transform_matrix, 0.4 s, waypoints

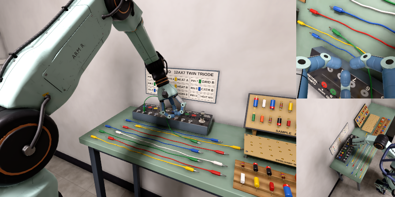R 530 3 96, 5 -45 -89, -3 89 -45, 16, tips 0 -16 132, 14 8 133, -14 8 133. Base. Camera -66 -344 428, 71 61 -34, 64 -76 -3
matrix: -0.998 -0.033 0.046 0.530 -0.050 0.892 -0.449 0.003 -0.027 -0.451 -0.892 0.096; gripper: 0.016; thumb: 0.000 -0.016 0.132; index: 0.014 0.008 0.133; middle: -0.014 0.008 0.133
base: 0.000 0.000 0.000

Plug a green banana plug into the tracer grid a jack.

matrix: -0.998 -0.059 0.024 0.530 -0.064 0.882 -0.468 -0.059 0.007 -0.468 -0.884 0.059; gripper: 0.017; thumb: 0.000 -0.017 0.133
